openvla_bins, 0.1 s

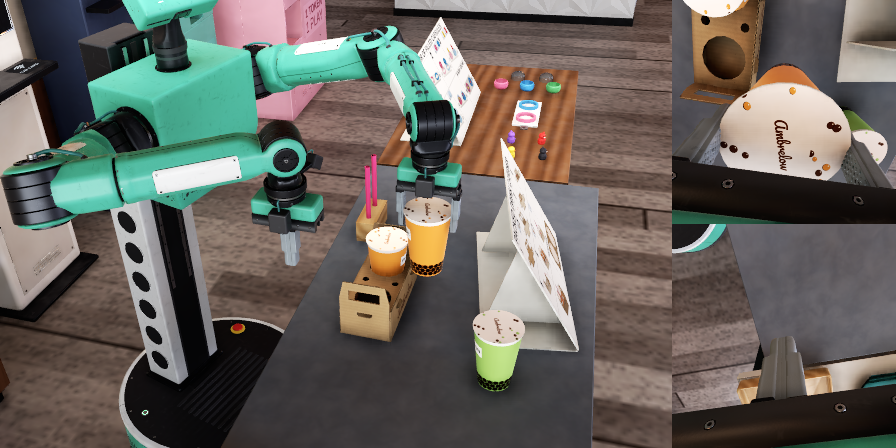R -75 56 1248, 4 84 55, 95 14 -29, 0. L 175 -6 1388, 4 84 54, 95 15 -29, 89. Base. Camera 1028, -5 -84 -54

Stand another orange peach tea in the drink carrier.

128 128 128 128 128 128 0 122 127 130 128 128 128 189 128 128 128
